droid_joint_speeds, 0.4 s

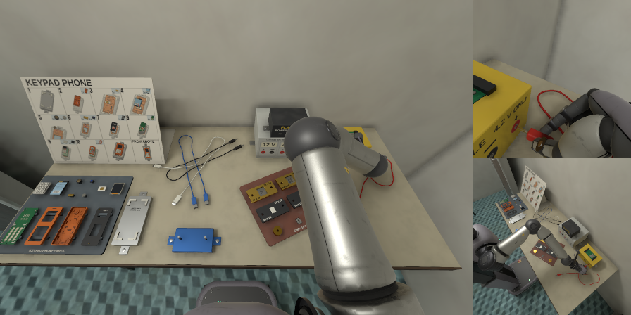R joints 103 -11 -52 98 149 -22 -37, 533 -456 39, 58 0 -81, 1 -100 0, 0, tips 13 30 104, 13 47 105, 6 38 53, -9 36 46. Torso joints 743. Base. Camera 126 -2 588, 61 0 -79, 0 -100 0

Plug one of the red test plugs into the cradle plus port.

[0.01, 0.02, 0.02, -0.06, -0.03, 0.05, 0.02, 1.00, 0.000, 0.000, 0.000, 0.000, 0.000, 0.000, 0.000, 0.000, 0.000, 0.000, 0.000, 0.000, 0.000, 0.000, 0.000, 0.000]
